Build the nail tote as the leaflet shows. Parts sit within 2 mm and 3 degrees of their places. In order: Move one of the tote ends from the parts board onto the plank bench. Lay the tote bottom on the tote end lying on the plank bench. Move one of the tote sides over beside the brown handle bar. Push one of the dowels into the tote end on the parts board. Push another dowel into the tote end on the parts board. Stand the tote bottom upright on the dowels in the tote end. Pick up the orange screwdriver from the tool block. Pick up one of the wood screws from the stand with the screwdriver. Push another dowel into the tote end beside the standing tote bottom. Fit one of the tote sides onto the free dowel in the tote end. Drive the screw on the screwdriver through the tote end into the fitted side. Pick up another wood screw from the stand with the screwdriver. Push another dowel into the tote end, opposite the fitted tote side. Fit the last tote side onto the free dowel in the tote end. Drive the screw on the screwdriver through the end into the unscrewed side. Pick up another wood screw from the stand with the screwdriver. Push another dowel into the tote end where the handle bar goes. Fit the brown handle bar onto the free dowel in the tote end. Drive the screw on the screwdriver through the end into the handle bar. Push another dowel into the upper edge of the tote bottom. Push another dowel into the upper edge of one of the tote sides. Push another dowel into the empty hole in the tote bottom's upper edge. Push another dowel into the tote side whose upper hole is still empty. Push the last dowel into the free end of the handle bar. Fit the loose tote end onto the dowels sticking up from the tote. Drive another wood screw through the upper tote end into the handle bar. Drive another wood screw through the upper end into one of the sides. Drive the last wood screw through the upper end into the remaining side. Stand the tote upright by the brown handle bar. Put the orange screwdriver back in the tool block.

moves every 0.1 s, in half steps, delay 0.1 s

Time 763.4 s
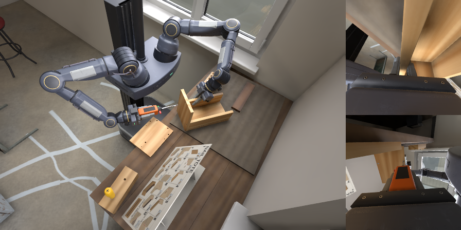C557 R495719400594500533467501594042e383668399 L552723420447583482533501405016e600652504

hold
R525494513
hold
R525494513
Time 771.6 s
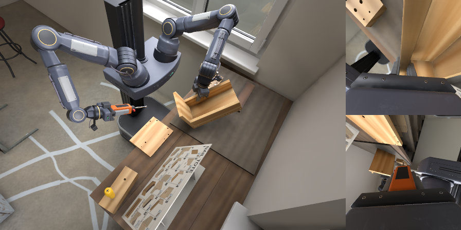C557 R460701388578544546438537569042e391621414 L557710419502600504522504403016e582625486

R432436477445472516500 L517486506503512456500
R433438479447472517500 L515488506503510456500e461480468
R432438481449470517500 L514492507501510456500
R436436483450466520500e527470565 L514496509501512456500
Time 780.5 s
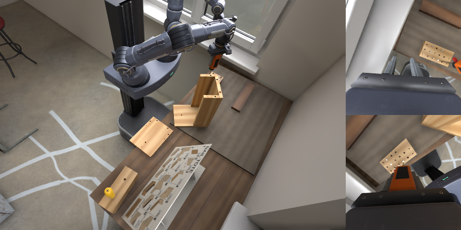C557 R581689470500600500408500461042e521615421 L597688517533594491471501404038e517585540

R495514502
R497510501
R498506499
R498508499
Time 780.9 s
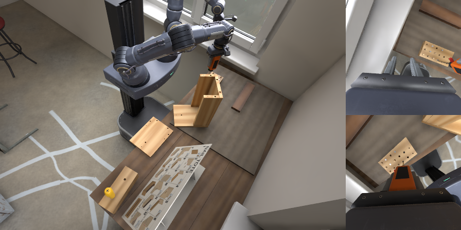C557 R580692471500600500408500461042e522616421 L597688517533594491471501404038e517585540

hold
R496508499
hold
R496502500
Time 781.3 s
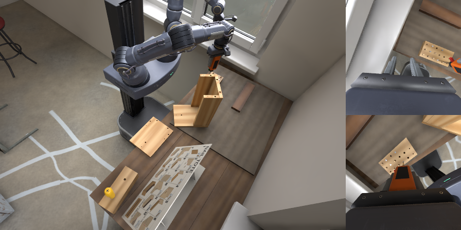C557 R580692471500600500408500461042e522616422 L597688517533594491471501404038e517585540

R496496500
R496494500
hold
hold
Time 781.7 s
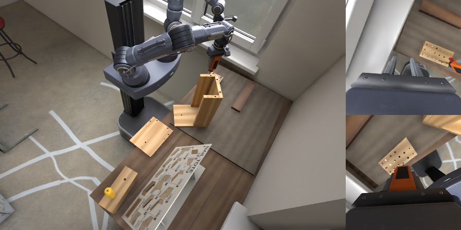C557 R580692471500600500408500461042e522616422 L597688517533594491471501404038e517585540

hold
R498494499
R499490497
R499482497
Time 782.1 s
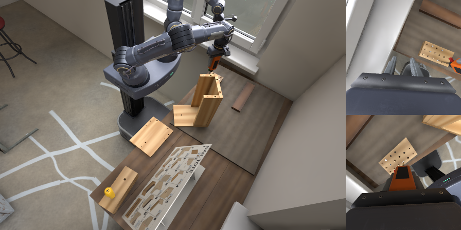C557 R580692471500600500408500460042e522616422 L597688517533594491471501404038e517585540

R496472499
R496456500e494492500
R497444501
R498442499
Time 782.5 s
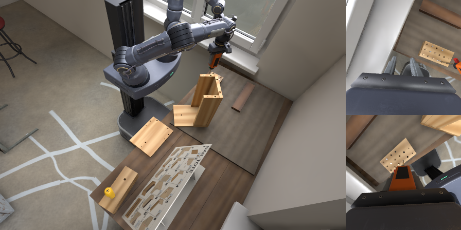C557 R580687471500600500408500460042e521614421 L597688517533594491471501404038e517585540

R498452499
R496470499
hold
hold
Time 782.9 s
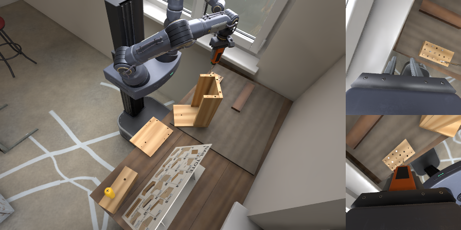C557 R580678471500600500408500461042e519612422 L597688517533594491471501404038e517585540

hold
hold
R480494490 L492510482500504500481
R460490477 L485522460501510503500
R431484457 L476540432504516508500
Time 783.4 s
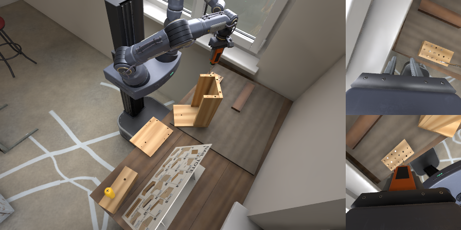C557 R579678470500600500408500460042e518611422 L597688516532594491470501405038e518585540

R409482445e429458439 L471554412505520510500
R395482438e412456433 L468564396504522512500
R391482436e402458442 L467564394505524510500
R393480437e393460454 L467564398505524510500
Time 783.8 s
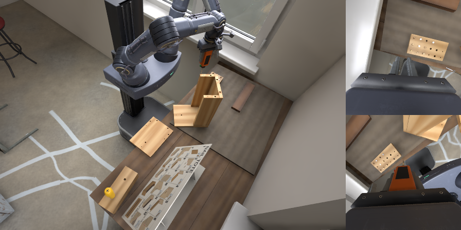C557 R560675458501600500408501461042e504603410 L591701497523597490456501410019e535588543

R391480436e385462464 L468564403503522510500
R390480436e376464473 L474564420501518509500
R391482436e367468489 L482560446502512505500
R391480438 L489550472
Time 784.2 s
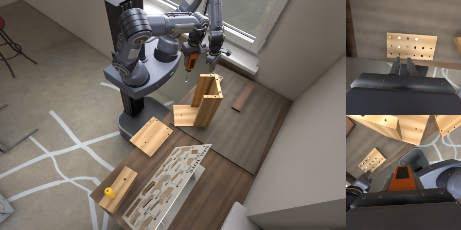C557 R541672447501600500408501461042e479595401 L586713480516598489444500417019e562598538

R391480438 L495534492
R393480437 L497514501
R395480438
R393480437
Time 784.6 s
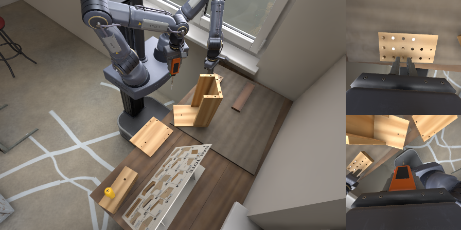C557 R517668432501600500408501461042e447589410 L585721476515598490442500419019e571603532

R391480436
R393480437
R391480436499500502500
R393480437
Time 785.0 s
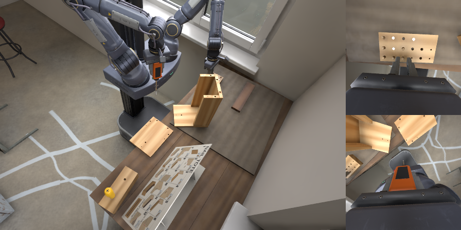C557 R495665419500600500408501461042e423590437 L585721476515598490442500419019e571603532

R393480437
R394480435
R392480434
R390480434
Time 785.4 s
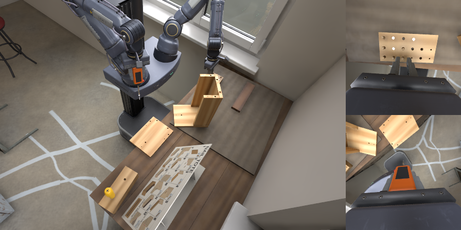C557 R473662406500600500408500461042e413597453 L585721476515598490442500419019e571603532

R390480434
R390480434e490512511
R390480434e492506499
R392480434
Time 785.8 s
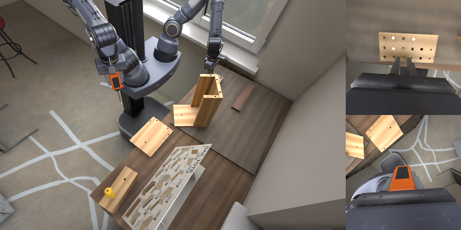C557 R452659393500600500408500461042e410600459 L585721476515598490442500419019e571603532

R392480434
R394480435
R397480438
R420484451
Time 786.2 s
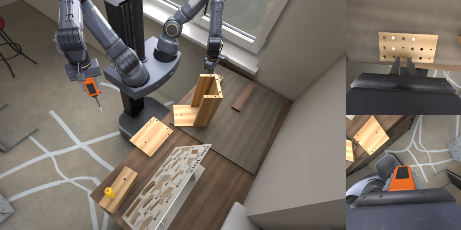C557 R430655380500600500408500461042e410599456 L585721476515598490442500419019e571603532

R440488465
R470492483
hold
R498496499
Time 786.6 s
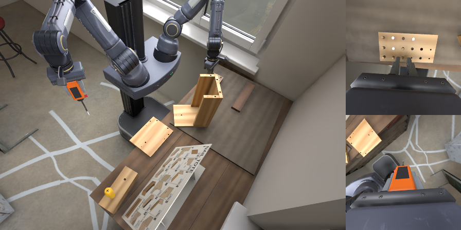C557 R420654374500600500408500461042e411598451 L584721476515598490442500419019e571603532

hold
hold
hold
R501498503 L501500503
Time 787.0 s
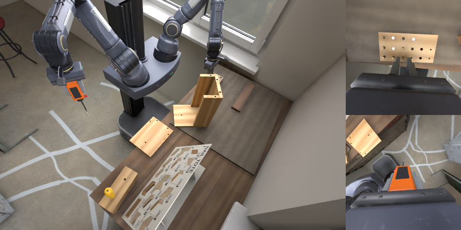C557 R420654373500600500408500461042e411598451 L585721476515598490442500419019e571603532

L503502503
hold
hold
hold
L499504502
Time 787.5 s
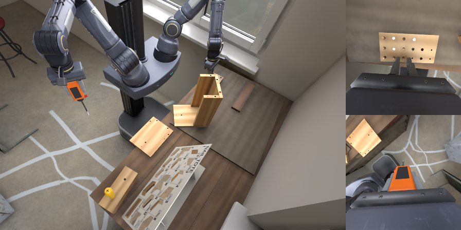C557 R420654374500600500408499461042e411598451 L585721477515598490442500419019e571603532

L500512500499500502500
L498520499
L498522499
L500518500
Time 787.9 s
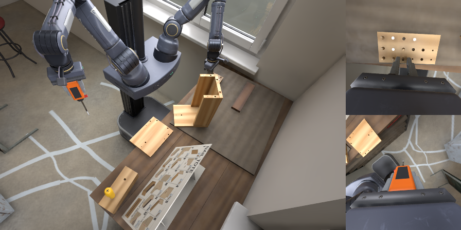C557 R420654374500600500408500461042e411598451 L585724476514598490442500419019e573604531

L499512502
L499506502
hold
hold
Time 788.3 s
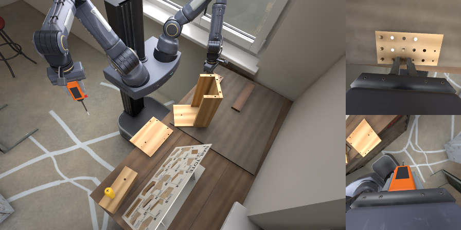C557 R420654374500600500408500461042e411598451 L585726476514598490442500419019e575606530

L500500500500500500481
Le504504506
hold
hold
hold
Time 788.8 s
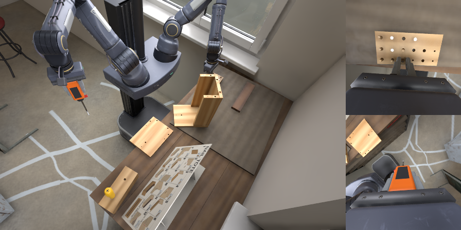C557 R420654374500600500408500461042e411598451 L585726476514598490442500419008e576607530

hold
hold
hold
hold
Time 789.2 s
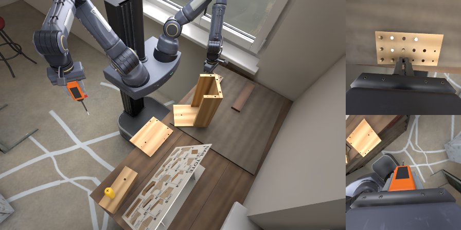C557 R420654374500600500408499461042e411598451 L585726476514598490442500419006e576607530

L499492502
L499480502
L494462498499502502500
L486448493500502506500
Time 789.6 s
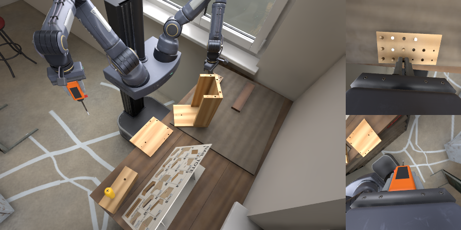C557 R420654373500600500408499461042e411598451 L585724476514598490442500419006e574606531

L460446475499502519500
L432452453498504535500
L404466437491506548500e530526507
L389482431486506555500
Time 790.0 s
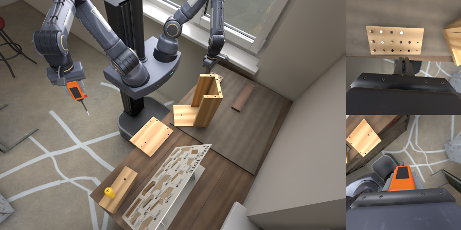C557 R420654374500600500408500461042e411598451 L577714471501599489441492420006e570602534

L382496428483502551500
L384506427482500542500
L387512426484498530500
L391514425487498517500e532530420
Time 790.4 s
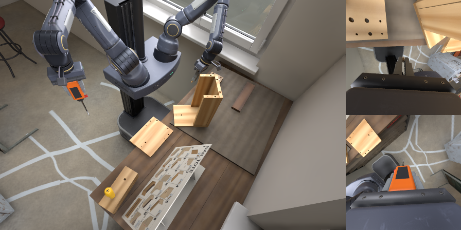C557 R420654374500600500408499461042e411598451 L554712456468592479447464423006e580611531

L395512421493498502500
L405508418497498490500
L421506415503498482500e440464356
L433504416507498475500e421466362
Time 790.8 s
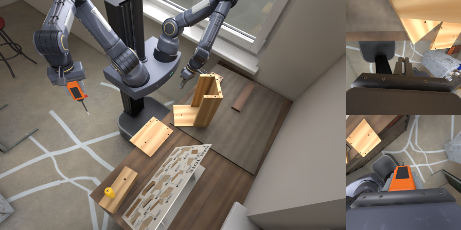C557 R420654373499600500408499461042e411598451 L531715438465590474449459425006e581612509

L458504407511498466500
R501496503 L482506399513498458500
L519510396515496454500
L554516405515496454500
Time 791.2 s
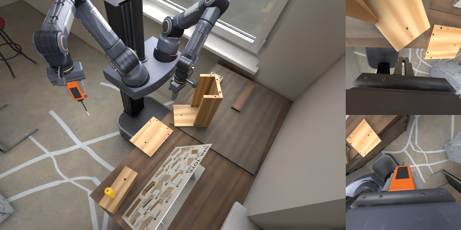C557 R420654373500600500408499461042e411598451 L524717418489598482442479421006e563607481

L571524430509496463500
L563532457505498474500e482532451
L542534479503498486500
L519528494
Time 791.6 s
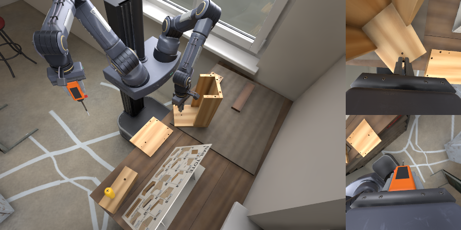C557 R420654373500600500408500461042e411598451 L536722404513599489442499419006e553612466

L504518501
hold
hold
hold
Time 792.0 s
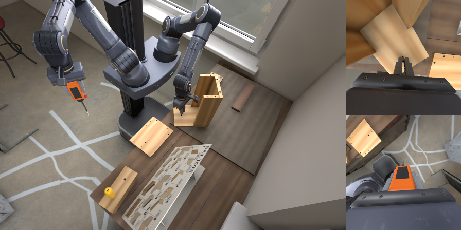C557 R420654373500600500408500461042e411597451 L537726404514599490442499419006e553615463

hold
L501502503
L501504503
L501508503
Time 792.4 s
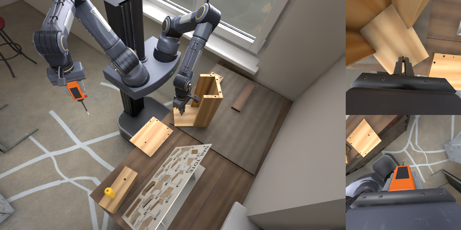C557 R420654373500600500408500461042e411597451 L537726404513599490442499419006e553615463

L501508503
L501508503
L501506503
hold
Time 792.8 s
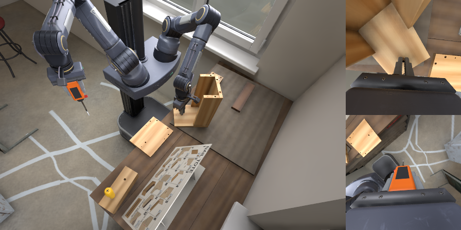C557 R420654373500600500408500461042e411597451 L538728404513599490442499419006e553616462

hold
hold
hold
hold
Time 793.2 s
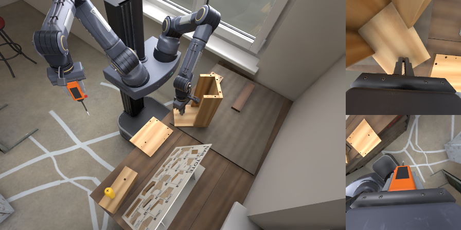C557 R420654373500600500408500461042e411597451 L538728404513599490442499419006e553616462

hold
hold
L499506504
L499512504
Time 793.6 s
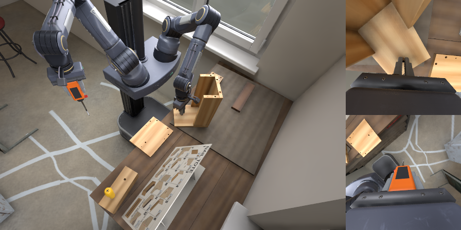C557 R420654373500600500408500461042e411597451 L538728404513599490442499419006e553616462

hold
L500506504500500500512
hold
hold
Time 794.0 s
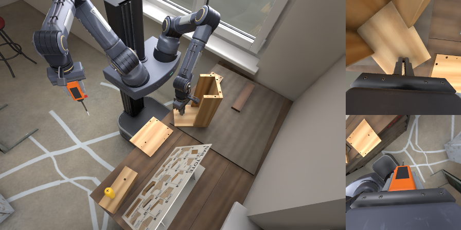C557 R420654373500600500408500461042e411597451 L538729404514598489442499419006e553616461

hold
hold
hold
L499496502
L499486502
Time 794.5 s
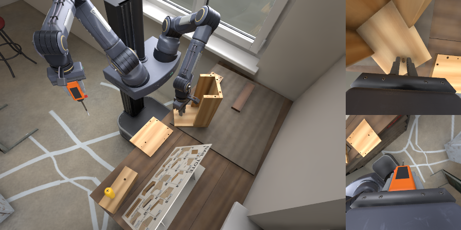C557 R420654373500600500408500461042e411597451 L538730404514598489442499419018e553617461

L501476503
L506476507
L513484511
L514496514
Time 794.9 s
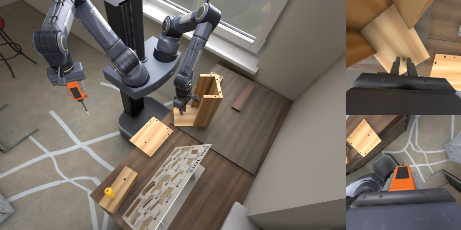C557 R420654373500600500408500461042e411597451 L538726404514598489442499419018e553615463

L512506513
L508514507
L503520503
L499522502
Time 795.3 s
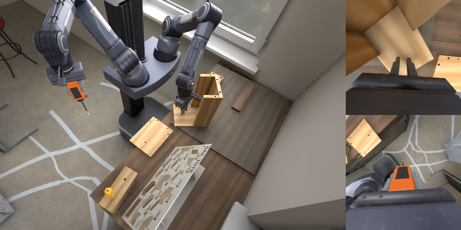C557 R420654373500600500408500461042e411597451 L541727406514598489442499419018e554614464

L500528500
hold
hold
hold
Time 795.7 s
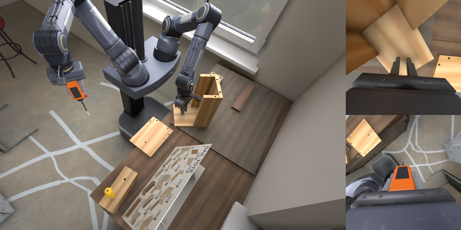C557 R420654374500600500408500461042e411597451 L540728406513598488442498419018e554615463

hold
L501508503
L500496504
L499486504
L497472503
L493448495498498499500e501480522
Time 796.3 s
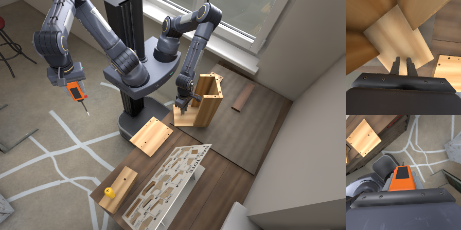C557 R420654373500600500408500461042e411598451 L540727406513599489442499419018e554614464

L489424483496494500500e498474527
L483406464490490503500
L480398446486486503500
L484394434482484502500
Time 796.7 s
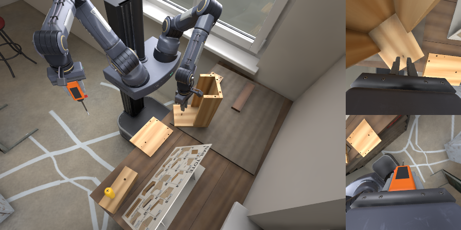C557 R420654373500600500408500461042e411598451 L538713402513598487445496417018e553609469

L492392431478484501500
L502390430477484498500
L512392432477482498500e485488507
L528394436478482496500
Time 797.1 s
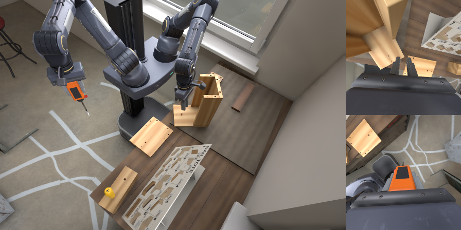C557 R420654373500600500408500461042e411598451 L536691388515596475455484412018e548604472

L544396438479480494500
L563404446481478495500
L577410454482476496500
L597426470485474494500
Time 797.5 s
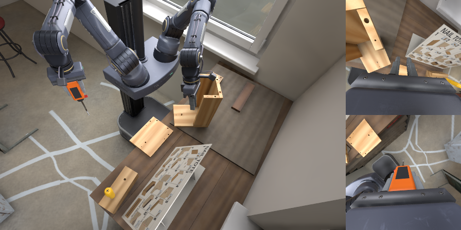C557 R420654373500600500408500461042e411598451 L543672376521591465465473410018e546603472

L610442485489470496500
L621462502492468497500
L620482517496468500500
L620500532499468504500e537516503
